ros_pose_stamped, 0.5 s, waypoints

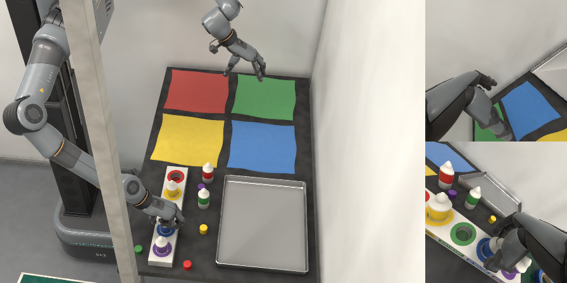R 388 -511 71, 0 0 -100, 100 0 0, 58, tips 17 9 124, 27 83 124, 6 84 124, -13 40 67. L 602 -76 344, 0 0 -100, -100 0 0, 96, tips 17 13 122, 29 -106 123, 6 -107 125, -18 -107 121. Base. Camera 587 -1446 1492, -4 68 -74, 100 9 2
right_pose: {position: {x: 0.3878, y: -0.5105, z: 0.0711}, orientation: {x: 0.707, y: 0.707, z: 0.000, w: 0.003}}
right_gripper: {position: 0.0580}
right_thumb: {thumb_x: 0.0169, thumb_y: 0.0092, thumb_z: 0.1237}
right_index: {index_x: 0.0269, index_y: 0.0834, index_z: 0.1245}
right_middle: {middle_x: 0.0056, middle_y: 0.0839, middle_z: 0.1242}
right_ring: {ring_x: -0.0131, ring_y: 0.0402, ring_z: 0.0667}
left_pose: {position: {x: 0.6020, y: -0.0755, z: 0.3445}, orientation: {x: 0.707, y: -0.707, z: 0.000, w: 0.000}}
left_gripper: {position: 0.0960}
left_thumb: {thumb_x: 0.0168, thumb_y: 0.0126, thumb_z: 0.1220}
left_index: {index_x: 0.0291, index_y: -0.1060, index_z: 0.1235}
left_middle: {middle_x: 0.0056, middle_y: -0.1069, middle_z: 0.1246}
left_ring: {ring_x: -0.0180, ring_y: -0.1070, ring_z: 0.1210}
base: {forward: 0.0000, left: 0.0000, turn_left: 0.000}

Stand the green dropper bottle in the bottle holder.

right_pose: {position: {x: 0.3954, y: -0.5009, z: 0.1372}, orientation: {x: 0.707, y: 0.707, z: 0.000, w: 0.000}}
right_gripper: {position: 0.0579}
right_thumb: {thumb_x: 0.0172, thumb_y: 0.0090, thumb_z: 0.1236}
right_index: {index_x: 0.0268, index_y: 0.0832, index_z: 0.1245}
right_middle: {middle_x: 0.0056, middle_y: 0.0837, middle_z: 0.1243}
right_ring: {ring_x: -0.0132, ring_y: 0.0402, ring_z: 0.0668}
left_pose: {position: {x: 0.6016, y: -0.0752, z: 0.3446}, orientation: {x: 0.707, y: -0.707, z: 0.000, w: 0.000}}
